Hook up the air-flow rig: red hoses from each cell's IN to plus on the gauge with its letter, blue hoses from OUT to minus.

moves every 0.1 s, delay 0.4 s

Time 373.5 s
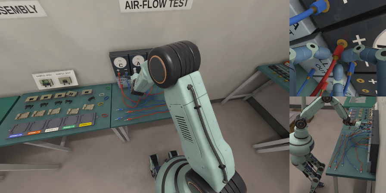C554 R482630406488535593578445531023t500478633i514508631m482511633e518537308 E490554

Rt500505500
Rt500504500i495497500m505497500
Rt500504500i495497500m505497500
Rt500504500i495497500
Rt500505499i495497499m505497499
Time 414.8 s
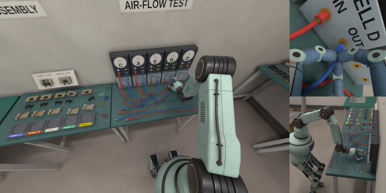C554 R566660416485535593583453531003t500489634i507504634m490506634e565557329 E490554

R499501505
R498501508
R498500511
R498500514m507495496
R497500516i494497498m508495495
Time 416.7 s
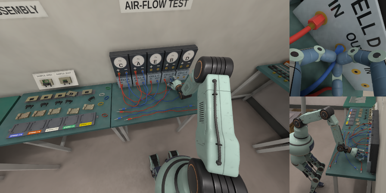C554 R565660421485535592583453532003t500489632i505503630m490505632e564559330 E490554

R501501496t500508496i493495496m510495494
R501501496t500507495i494495496
Rt500502496i499498497m505497495
Rt500494497i508503499m497502497
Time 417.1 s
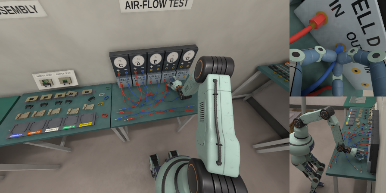C554 R565660419485535593583453531002t500490634i505504632m490505633e564558329 E490554

Rt500489499i513507501m492505499
Rt500489499i514508502m491506499
hold
Rt500498500i504503500m496502500
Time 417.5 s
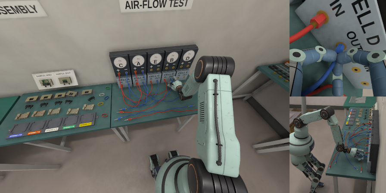C554 R565660419485534593583453531002t500489634i505503632m490505634e564558329 E490554

hold
hold
hold
hold
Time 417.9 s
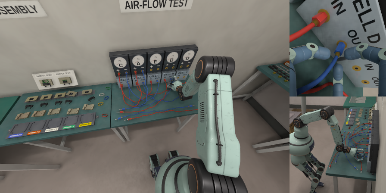C554 R565660418485535593583453531026t500478633i518510633m482511633e565558329 E490554

R500498499
R501496496
R502490491
R502484488499500499500
R503482486498500495500
R504483486496500491500t500494500i505503500m495503500
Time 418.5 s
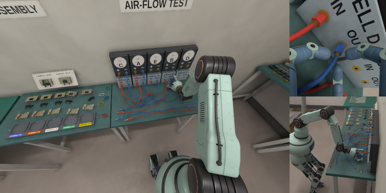C554 R565659418485535593583453531027t500479633i518511632m481511633e564558329 E490554

R505486488495499488500t500488503i516509509m485509509
R505490491494497485500t500481511i524513514m476514514
R506492492494497484500t500466513i528516512m470517512
R506493492493497484500t500463510i532518506m467519506
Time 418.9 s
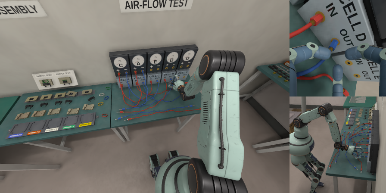C554 R566653412487537592580450532027t500479633i518511632m481511633e564551325 E490554

R506494493493496484500t500460504i531518502m469518502
R507495494493495484500t500473500i523513500m479512500
R507496494493495484500
R507496494493495485500
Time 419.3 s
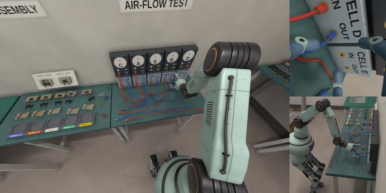C554 R569649408493547588566437540084t500452645i544525646m455526646e563541319 E490554

R507497494492495486500
R507496495492494486500
R507497495492494486500
R507497495491493486500
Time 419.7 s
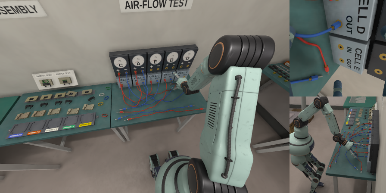C554 R572647405499557582547428551142t500419647i571541646m429541647e561535315 E490554

R507498495491493487500
R507498496491493487500
R507497496491492487500
R507498496491492488500
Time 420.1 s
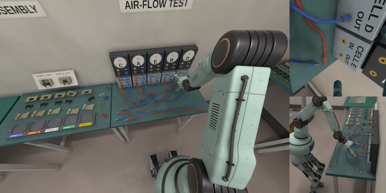C554 R575646402505566575526427563142t500418646i571541646m429541647e560531311 E490554

R507498496490491488500
R507498496490491489500
R507498496490491490500
R508498496490490490500
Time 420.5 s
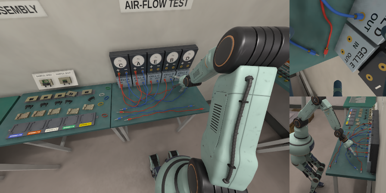C554 R579645400510574566504433574142t500418646i571541646m429541647e560529309 E490554

R509498496489490491500
R509498496489490491500
R508499496488489492500
R508499495488488493500
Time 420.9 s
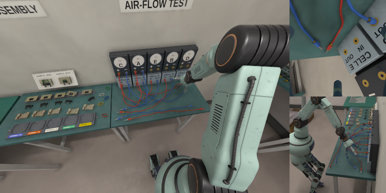C554 R581645398514582556483446583142t500418646i571541646m429541647e559528308 E490554

R508499496489488494500
R509499496489489495500
R509499496488489495500
R509499496488488496500
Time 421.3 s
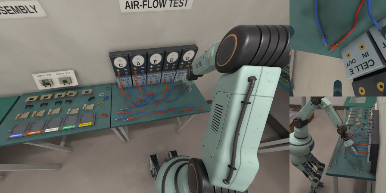C554 R585644395516588544464464586142t500418646i571541646m429541647e560528308 E490554

R509499495488487497500
R509499495488487498500
R510499496489487498500
R510500496489487499500
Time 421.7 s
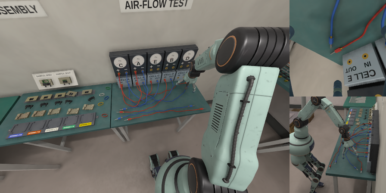C554 R589644393516594531447482583142t500418646i571541646m429541647e561529309 E490554

R510500495489487500500
R511501495489487501500
R512501495489487502500
R513502495489487503500
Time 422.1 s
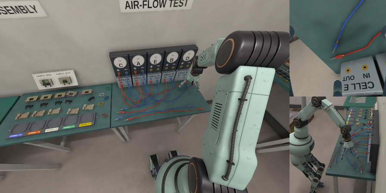C554 R593643390514597518431497572142t500418646i571541646m429541647e564532311 E490554

R512505496489487504500
R512507498490487505500
R509510501492488505500
R504512503494490504500
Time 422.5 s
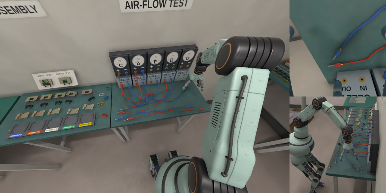C554 R597644388510599504418506557142t500418646i571541646m429541647e567536314 E490554

R501514506496493502500
R500515507498497501500
R499510505
hold
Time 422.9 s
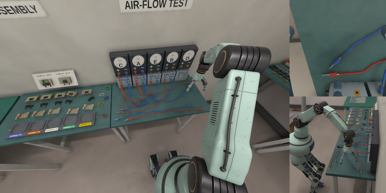C554 R601647387503600491408506539142t500418646i571541646m429541647e572544319 E490554

hold
R500500500
R501501501
R502506503
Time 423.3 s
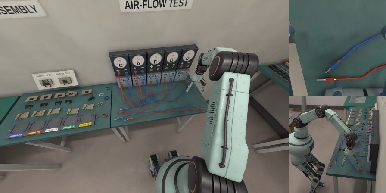C554 R601652389502599488406506535142t500418646i571541646m429541647e574551323 E490554

R503511506501499500500
R504513508
R504514508
R503515506
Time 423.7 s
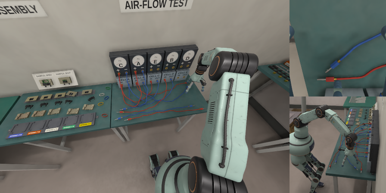C554 R601652389502599488407506535142t500418646i571541646m429541647e574551323 E490554

R502514505
R502515503
R501515500
R502509493
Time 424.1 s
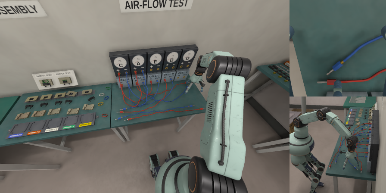C554 R603658392502599489406506534142t500418646i571541646m429541647e575557326 E490554

R503503485
R504500481
R505500481
R505500481
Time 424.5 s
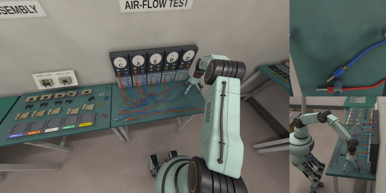C554 R604664393502599489406505534142t500418646i571541646m429541647e576561328 E490554

R504500481
R504499481
R504498483
R503491489
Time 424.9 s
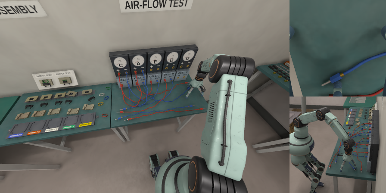C554 R606665385502599490406505534142t500418646i571541646m429541647e577556325 E490554

R500484498
R494483509
R488487517
R485494520
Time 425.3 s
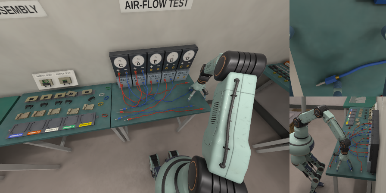C554 R607664378502599490406505534142t500418646i571541646m429541647e577550322 E490554

R485500521
R485503520
R486503520
R485503521
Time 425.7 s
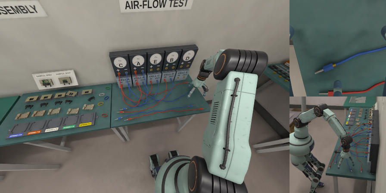C554 R604657382502599489406506534142t500418646i571541646m429541647e575548321 E490554

R485503520
R486504520
R487506519
R489512515
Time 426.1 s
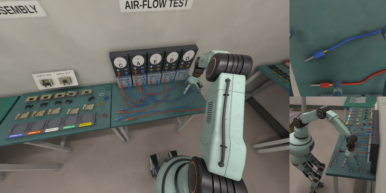C554 R598658391502599489406506534142t500418646i571541646m429541647e573554325 E490554

R492516509
R497511499
R502503490
R504500485
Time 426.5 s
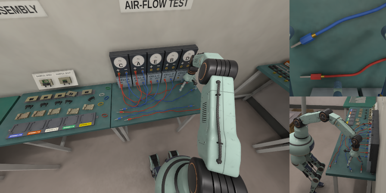C554 R592661399502599489406506534142t500418646i571541646m429541647e570561329 E490554

R503500483
R502500484
R502499485
R503499485
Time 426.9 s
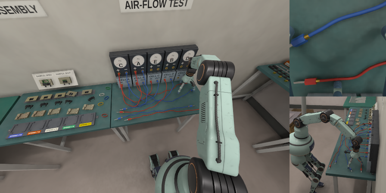C554 R591664398502599489406506534142t500418646i571541646m429541647e569564330 E490554

R503499485
R502491490
R500483496t500506500i494497500m505497500
R501475495t500513500i489494500m510494500
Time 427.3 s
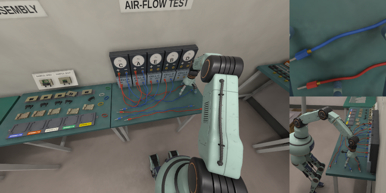C554 R592664391502599490406505534142t500418646i571541646m429541647e570557327 E490554

R502471491t500513500m510494500
R502470489t500510500i490494500m509495499
R501473490t500506500i490494500m509495499
R501483493t500505500i490494500m510495500
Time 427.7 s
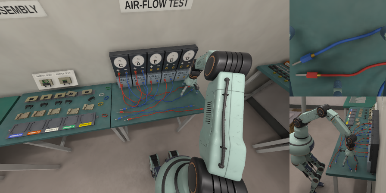C554 R593659387502599490406505534141t500421647i568539647m432539647e570551324 E490554

Rt500505500i490494500m510494500
Rt500506500i490494500m511494500
Rt500507500i490494500m510494500
Rt500508500i490494500m510494500
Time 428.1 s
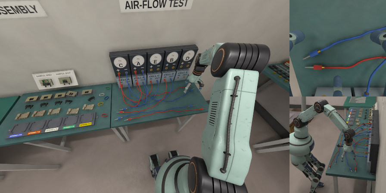C554 R593647383502599490406505534113t500434647i555532647m444532646e569542319 E490554

Rt500509500i490494495m510494495
Rt500509500i490494491m510494492
Rt500509500i488493487m512493487
Rt500511497i490494490m511494490
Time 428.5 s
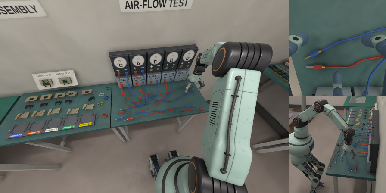C554 R594647383502599489406505534090t500441647i544525647m456525647e569541318 E490554

Rt500512492i490494494m510494493
Rt500512490i491495498m509495498
Rt500512489i495497499m505497499
Rt500510493i495498500m505497500
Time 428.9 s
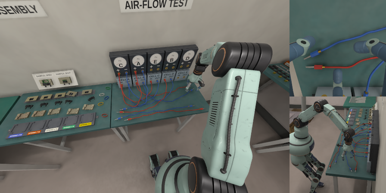C554 R593647383502599489406506534062t500452647i530517636m470517637e569541318 E490554

Rt500508496
Rt500506499i498499500m502499500
Rt500505500
Rt500505500
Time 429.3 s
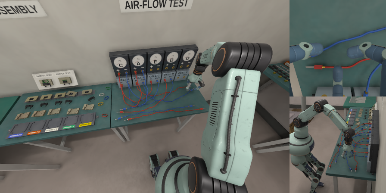C554 R593647383502599489406506534038t500468635i521512633m479512633e569541318 E490554

hold
R502500505
R505502513502500499500
R507502519503499497500
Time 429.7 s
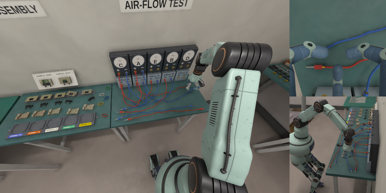C554 R593647383502599489406506534029t500476633i519511633m481511633e569541318 E490554

R507500521504497494500
R505498520503494491500
R504498516502492487500
R503498513501491485500
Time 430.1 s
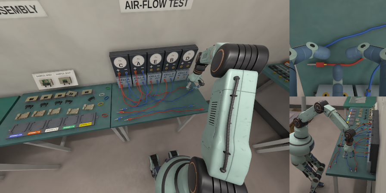C554 R595647386503600491406506534027t500478633i519511633m481511633e569543319 E490554

R502499512501490486500
R503501512501489486500
R503502511500489485500
R503504510500490486500
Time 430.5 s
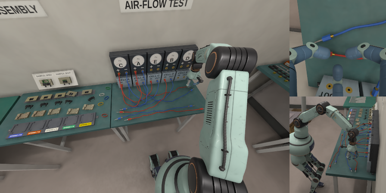C554 R598647394519598495405520526027t500478633i519511633m481511633e567546322 E490554

R503506509500489486500
R503509507500489486500
R503512505499488487500
R502514504498489489500
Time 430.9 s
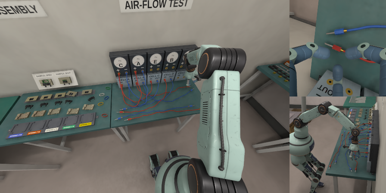C554 R600647399540592500409539511027t500478633i519511633m481511633e562548324 E490554

R502515502498491491500
R503516501498493494500
R503517500498497497500
R502513500
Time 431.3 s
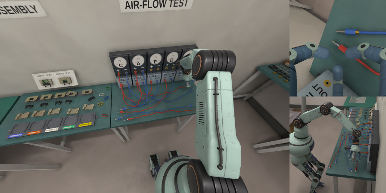C554 R602651402556583507417556496027t500478633i519511633m481511633e558551326 E490554

hold
hold
R501500501i499499500m501499500
R503504505t500501499i498499499m502499499
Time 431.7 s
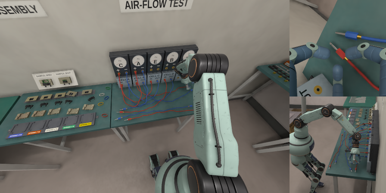C554 R603657403562578509423562488027t500478633i519511633m481511633e557555328 E490554

R505508508501501500500t500503498i495497497m505497497
R505512510t500501499i498499499m501499499
R505515509t500503499i497498499m503498499
R504515506t500500501i500500501m500500501
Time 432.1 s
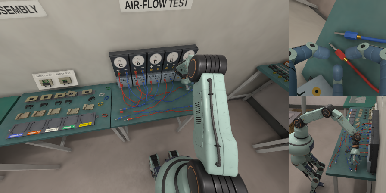C554 R604658404562578509423562488027t500478633i518511633m482511633e557557329 E490554

R502514503t500502499i497498499m503499499
R500512501500500500500t500499501i502501501m498501501
R500510500i502501501m498501501
Rt500499501
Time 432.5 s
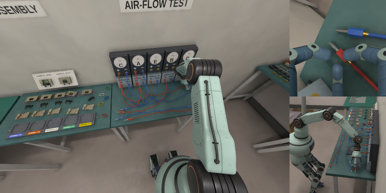C554 R606664407562578509423562489020t500481632i515509631m485509631e558563332 E490554

hold
R501503500t500505500i497499501m503499501
hold
Rt500505500
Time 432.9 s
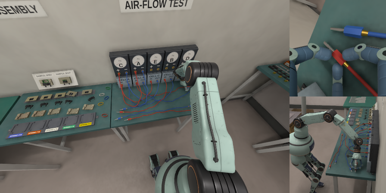C554 R606668408562578509423562489020t500480632i515508631m485508631e559567333 E490554

R501503500t500504500i496499500m504499500
Rt500504500i495499500m505499500
Rt500504500i499502500m500501500
Rt500500499i498501499m502500499
Rt500502498i495499497m505499497
